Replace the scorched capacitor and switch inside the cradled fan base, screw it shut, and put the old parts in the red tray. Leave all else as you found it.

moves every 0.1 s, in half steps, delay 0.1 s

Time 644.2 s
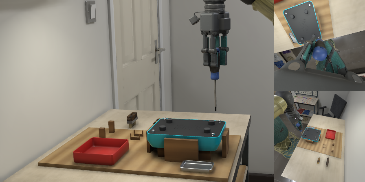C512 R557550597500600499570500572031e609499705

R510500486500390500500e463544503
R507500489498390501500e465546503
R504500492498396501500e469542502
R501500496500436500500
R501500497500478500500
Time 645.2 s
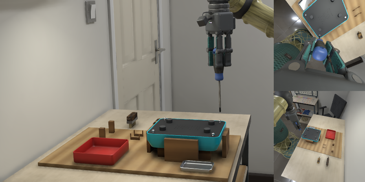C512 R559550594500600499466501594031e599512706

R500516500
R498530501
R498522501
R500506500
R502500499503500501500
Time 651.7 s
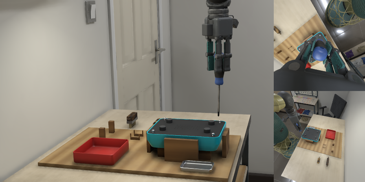C512 R558554594500600500546500411031e625473691

R502498499500386500500e459558536
R500498500500386500500
R500498500500388500500e462556527
R501498497500388500500
R499498498500388500500e464554520
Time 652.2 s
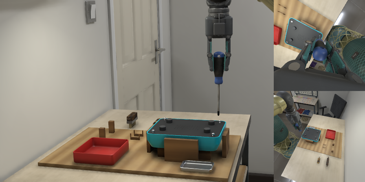C512 R559553595499600500600501497031e614489700

R499498498500386500500
R500498500500390500500e467552515
R502498499500392500500
R500498500500392500500e468548510
R499498498500394500500
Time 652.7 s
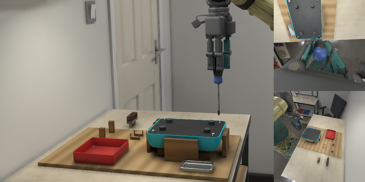C512 R559553595499600500553500585031e606503705

R499498498500392500500e468548506
R502498499500392500500
R502498499500400500500e473542502
R500498500500438500500
hold
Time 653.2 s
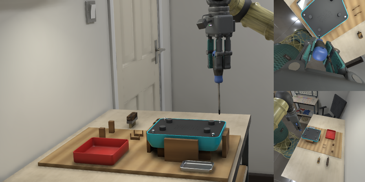C512 R559552595500600500461500592031e598515706

hold
hold
R501506497
R501514497
R502518499
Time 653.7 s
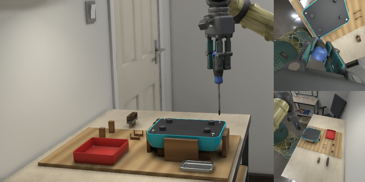C512 R559553595500600500458500591031e597516706

R502518499
R502516499
R500514500
R500510500
R500506500500506500500e496508499
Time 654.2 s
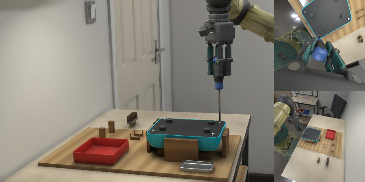C512 R559558595500600500458500591031e597518707

R499506498500544500500e506490498
R499506498499586498500
R501506497502604499500e523456495
R503506497502608499500
R501506497499610498500e525456492
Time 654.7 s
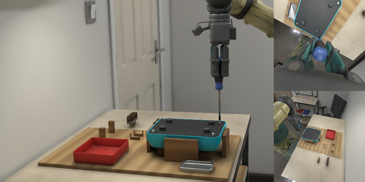C512 R559558595500600500509500600031e600512707

R501506497499610498500
R501506496499610498500e525456488
R501506496500610500500
R499506496500608500500e527456485
R499506498500610500500
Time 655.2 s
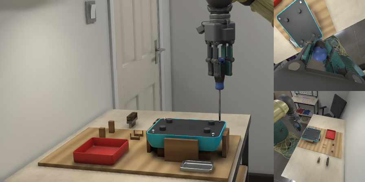C512 R559558594500600500593500536031e608499703

R497506499499614498500e529450480
R499506498500614500500e531450478
R499506498502614499500
R499506498501616497500e534444468
R499506498499614498500
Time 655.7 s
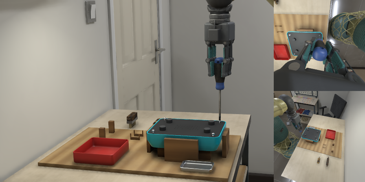C512 R559558594500600500577500436031e617485698

R501506497499616498500e538442461
R501506497499620498500e538440456
R501506497499620498500e540438447
R499506498499618498500e542438442
R499506498499620498500e544438433
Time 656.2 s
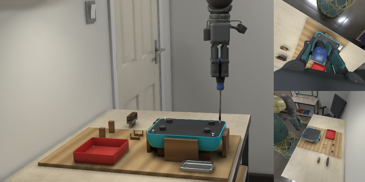C512 R559558593499600500478500402031e628469687

R499506498499620498500e546438426
R500506500499622498500e549438417
R502506499500620500500e550440408
R502504499502618499500
R500504500502614499500e545446391
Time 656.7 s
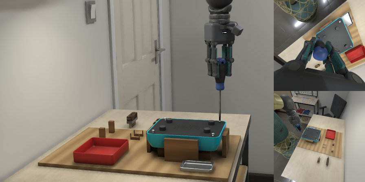C512 R559558593499600499403499476031e641452667

R500504500504576499500
R501504502
R501504504501506497500
hold
hold
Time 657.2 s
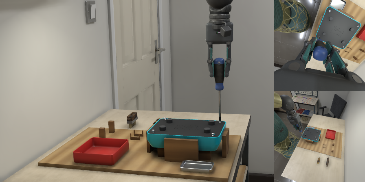C512 R559558593499600499402500521031e648445652

R501494497e494506513
R502482499501494497500e488516540
R499482503499456498500e473532572
R498490501500410500500e457548594
R498498501500386500500e449560596
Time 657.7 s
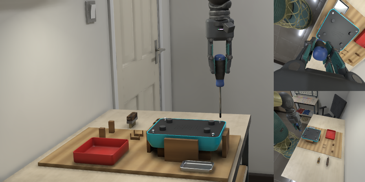C512 R559555593500600500400500498031e645448660

R499500498500380500500e447564591
R499498498500382500500
R500498500500382500500e449564571
R499498498499382498500
R498498501499384498500e451564558
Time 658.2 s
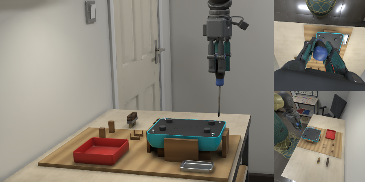C512 R559555594500600500458500409031e631465683

R500498500500394500500e465548541
R500500500498408501500
R501498497500408500500
R499498498500400500500e465548528
R497498499500392500500
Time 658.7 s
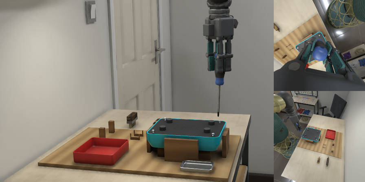C512 R559554594500600500551500414031e622478694

R498498501500388500500e461556529
R500498500500388500500
R500498500500390500500e464554524
R500498500500388500500
R500498500500388500500e466552517
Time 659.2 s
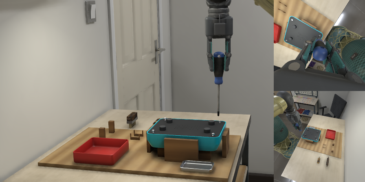C512 R558554594500600500600500490031e612493701

R499498498500390500500
R499498498500394500500e468550512
R499498498500392500500
R498498501500392500500e469550508
R500498500500392500500
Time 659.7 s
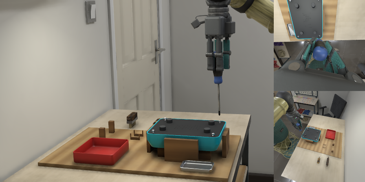C512 R558553594500600500559500580031e603506705

R500498500500394500500e470548505
R500498500500392500500
R497498499500402500500e473542502
R499500498500442500500
hold
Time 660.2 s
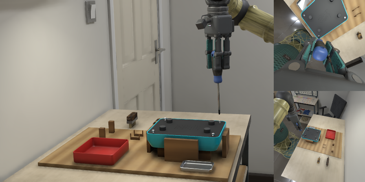C512 R558552595500600500466500594031e595518706

hold
hold
R500506500
R502514499
R502518499
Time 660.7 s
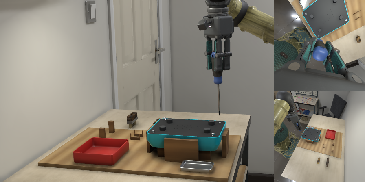C512 R558553594500600500458500591031e595519706

R502518499
R499516498
R499512498
R500510500
R502508499500506500500
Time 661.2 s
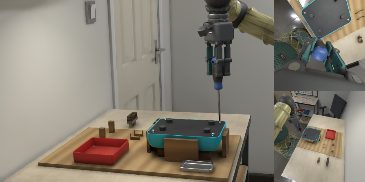C512 R558558594500600500458500591031e594521707

R502504499500544500500e507490502
R500506500499586498500
R500506500499604498500e525462500
R503504501499608498500
R503504501499610498500e527460498
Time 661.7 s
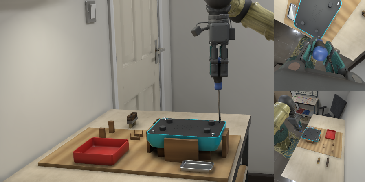C512 R558558595500600500509500600031e598515707

R502504499499610498500
R502504499499608498500e527456491
R503504497500610500500e527458491
R503504497500610500500
R501506497499608498500e529452486
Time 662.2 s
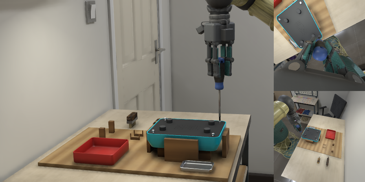C512 R559558595500600500589500545031e606503705

R501506497499610498500e529454484
R501506497500610500500
R501506497499612498500e530448476
R501506496501614497500e529448474
R501506496501614497500e529446467
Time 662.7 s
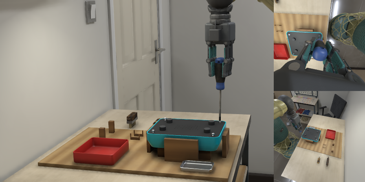C512 R560558594499600499578500438031e614489701

R499506496501614497500
R499506498499616498500e536442461
R499506498499616498500e537444459
R499506498499618498500e539440452
R499506498499620498500e542436442
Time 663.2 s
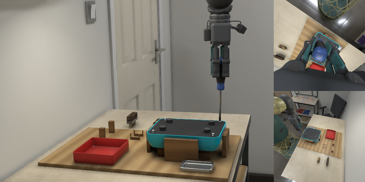C512 R559558594500600500484500401031e624474691

R499506498502622499500e544436435
R499504498502622499500
R498504501502620499500e548436420
R498504501502618499500
R498504501502618499500e548438401
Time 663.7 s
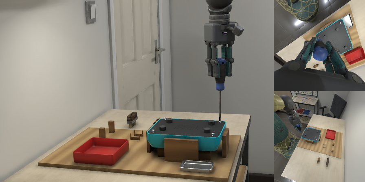C512 R559558593500600499408500461031e637457674

R501504502502586499500
R501504502504538499500
hold
hold
R500492500502500499500
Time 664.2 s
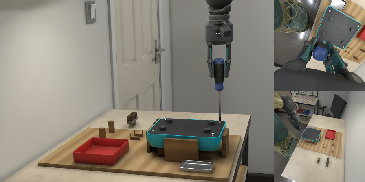C512 R559558593500600499402500521031e644448659

R502482499502492499500
R500482500502450499500e484524547
R500490500500406500500e460548584
R499498503498386501500e448560594
R498500501497382499500e446564587
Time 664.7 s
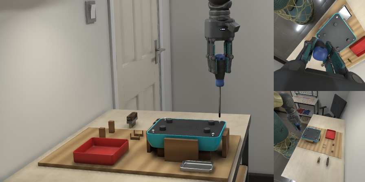C512 R559555594500600500403500474031e641453668

R501498497500382500500e447566576
R499498498500382500500
R500498500500382500500e450564560
R500498500500384500500
R499498498500384500500e454562546
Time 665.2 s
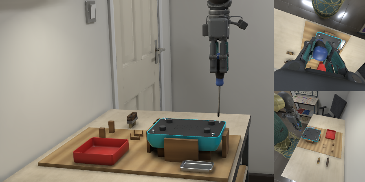C512 R559555594500600500481500402031e627470688

R499498498500386500500
R500500500500388500500e459560534
R500498500500388500500
R499498498500388500500e462556527
R499498498500388500500
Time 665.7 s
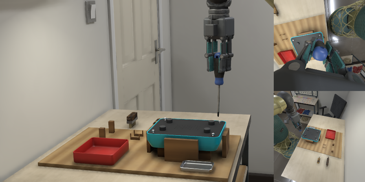C512 R559554594500600500577500437031e616486698

R500498500500388500500e462554520
R500498500500386500500
R500498500500388500500e465552515
R499498498500390500500
R499498498500392500500e470548510
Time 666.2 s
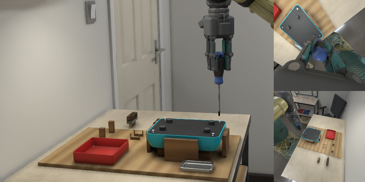C512 R559553594500600500593500536031e607500704

R500498500500394500500
R500498500500392500500e469550508
R500498500500392500500
R499498498500392500500e470548503
R499498498500394500500
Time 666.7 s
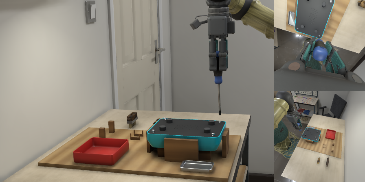C512 R558553594500600500518500598031e599513706

R500498500500396500500e473546500
R500498500500430500500
R499500498500472500500
hold
hold
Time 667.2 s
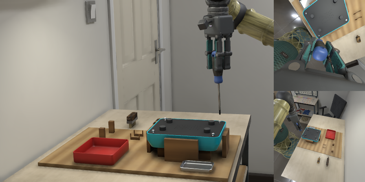C512 R558553594500600500457500590031e593522706

R500506500
R500514500
R500518500
R499518498
R499516498
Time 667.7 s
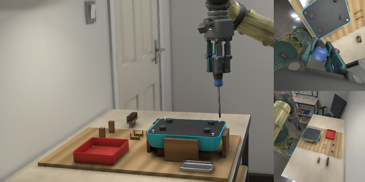C512 R558555594500600500458500591031e593523706

R502514499
R502510499
R500506500500508500500
R500504500499546498500e507490502
R500506500499586498500
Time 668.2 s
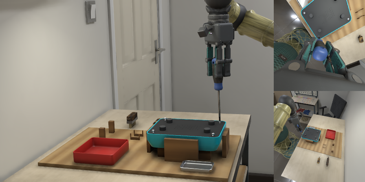C512 R558558594500600500464500593031e593524707

R502504499500604500500e524462503
R503504501500608500500
R502504499499610498500e527460500
R502504499499610498500
R502504499499608498500e526458496
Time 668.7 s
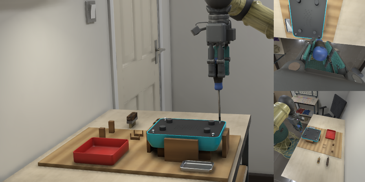C512 R559558595500600500556500583031e599513707

R502504499499608498500
R502504499499610498500e527458493
R503506497500610500500
R501506497500610500500e527454487
R501506497499608498500
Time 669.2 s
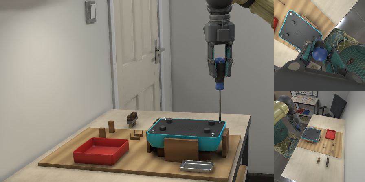C512 R559558595499600500600501496031e607501705

R499506498499608498500e527454481
R501506497501610497500
R501506496501614497500e531446471
R501506496501614497500e531446471
R499506498499616498500e534446468
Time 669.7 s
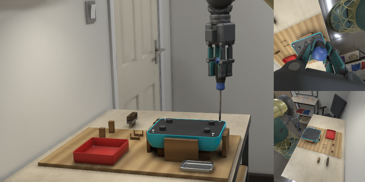C512 R560558594500600500548500412031e616487699

R499506498499616498500e537444465
R499506498499618498500e538440456
R499506498499620498500e541438451
R499504498502618499500e541436445
R497504499502618499500
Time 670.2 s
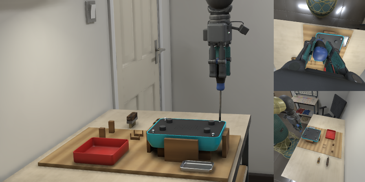C512 R559558594500600499444499417031e626471689

R498504501501620497500e546434428
R498504501502622499500e548436421
R501504502502620499500
R501504502502590499500e537452425
R500504500504540499500
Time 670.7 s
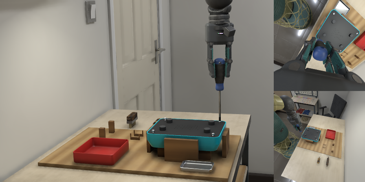C512 R559558594499600498401500512031e639454670

hold
hold
R501502502
R502492499
R500482500502492499500
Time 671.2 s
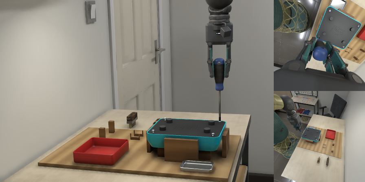C512 R559558594500600499402500521031e641452666

R500482500502450499500e484524541
R500492500500406500500e459550574
R499500503497386499500e449562584
R498498501499382498500e447566578
R499496498500382500500
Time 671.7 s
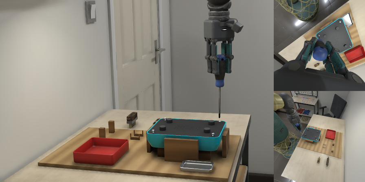C512 R559556594500600500407500463031e635460678

R499498498500382500500e452564560
R499498498500382500500e451566556
R500500500498382501500
R500498500500384500500e458560541
R501498497500386500500
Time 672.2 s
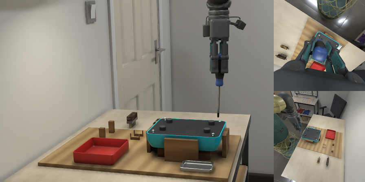C512 R559555594500600500503500400031e623477693

R499498498500388500500e461556529
R499498498500388500500
R500498500500388500500e464554524
R500498500500388500500
R499498498500388500500e466550517
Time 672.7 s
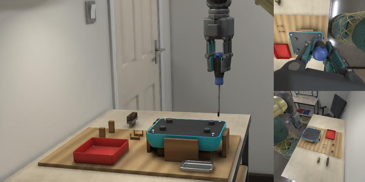C512 R559554594500600500589500454031e612492701

R499498498500390500500e465552515
R499498498500392500500
R500498500500394500500e470548512
R502498499500394500500
R500500500500392500500e469550508
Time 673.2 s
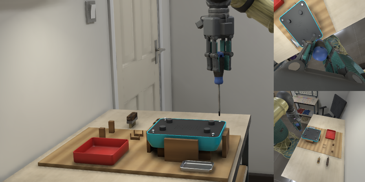C512 R559554594500600500590500543031e603505705

R499498498500392500500
R499498498500394500500e470548503
R499496498498392501500
R500498500500392500500e471548501
R500498500500394500500
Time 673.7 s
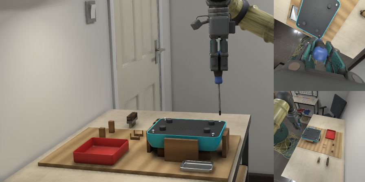C512 R558553594500600500501500600031e596518706

R499500498500424500500
R499498498500468500500
hold
hold
R500508500
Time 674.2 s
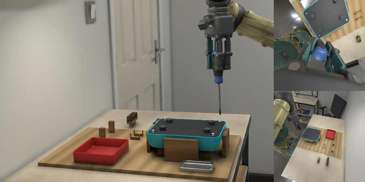C512 R558553594500600500458500591031e592524706

R500516500e508496504
R500520500e512488505
R502518499e512486505
R501514497e508492504
R500512500
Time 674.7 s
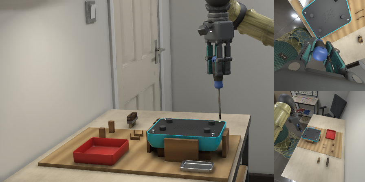C512 R558557594500600500458500591031e594523707

R500510500
R500506500500506500500
R502506499500544500500e509486501
R500506500499586498500
R500506500499604498500e525460498
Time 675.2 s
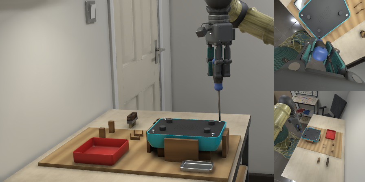C512 R558558594499600500471500596031e595521707

R502506499499610498500e525462498
R502506499499610498500
R502506499499610498500e528456495
R502506499499608498500e525460494
R502506499499608498500e527460493
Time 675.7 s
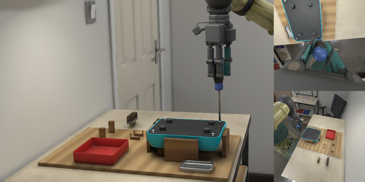C512 R559559595499600500572500569031e602509706

R501506497499608498500
R501506497500610500500e527454487
R501506497500610500500
R501506497499610498500e528452483
R501506497499612498500
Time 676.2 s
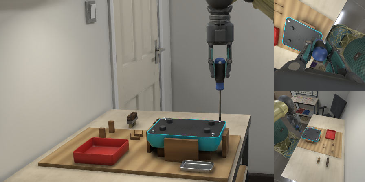C512 R559559594500600500597500476031e610496703

R501506496501614497500e531446473
R501506496501614497500e528448470
R499506498501616497500
R499506498499614498500e535444464
R501506497499606498500
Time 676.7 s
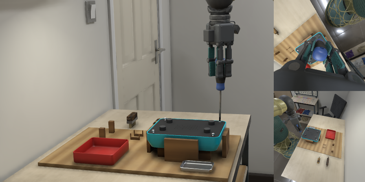C512 R559559594500600500526500403031e619481696

R499506498499598498500e521466474
R499506498499594498500e517472476
R497506499499602498500e528458462
R499506498500612500500
R499506498500618500500e546436433
